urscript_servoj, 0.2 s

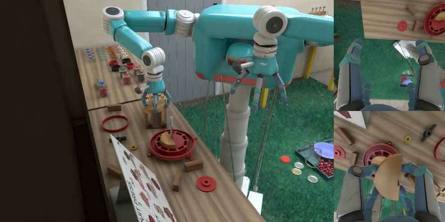R joints 75 80 -86 132 -95 72 48, 336 -302 1064, 0 0 -100, -94 -33 0, 59, tips 0 -37 123, 35 0 123, 0 35 122, -38 0 123. L joints 98 38 -67 81 -78 101 -24, 480 96 1260, 0 0 -100, 0 -100 0, 126, tips 0 73 123, 73 0 123, 0 -73 123, -73 0 123. Torso joints 599. Base. Camera 1242 116 1664, -78 -32 -53, -36 93 -3
servoj([1.3132, 1.3963, -1.4978, 2.2954, -1.6536, 1.2541, 0.8456]) # right
rq_move(136) # right
set_thumb([0.000, -0.037, 0.123]) # right
set_index([0.035, 0.000, 0.123]) # right
set_middle([0.000, 0.035, 0.122]) # right
set_ring([-0.038, 0.000, 0.123]) # right
servoj([1.7088, 0.6596, -1.1703, 1.4200, -1.3644, 1.7614, -0.4229]) # left
rq_move(0) # left
set_thumb([0.000, 0.073, 0.123]) # left
set_index([0.073, 0.000, 0.123]) # left
set_middle([0.000, -0.073, 0.123]) # left
set_ring([-0.073, 0.000, 0.123]) # left
set_torso([0.599])
set_base([0.000, 0.000, 0.0000])

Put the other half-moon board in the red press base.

servoj([1.3266, 1.3065, -1.4973, 2.3835, -1.6942, 1.2836, 0.5795]) # right
rq_move(166) # right
set_thumb([0.000, -0.025, 0.119]) # right
set_index([0.019, -0.002, 0.118]) # right
set_middle([-0.002, 0.018, 0.117]) # right
set_ring([-0.018, -0.002, 0.117]) # right
servoj([1.7081, 0.6600, -1.1703, 1.4211, -1.3650, 1.7602, -0.4228]) # left
set_torso([0.601])
set_base([0.000, 0.000, -0.0006])
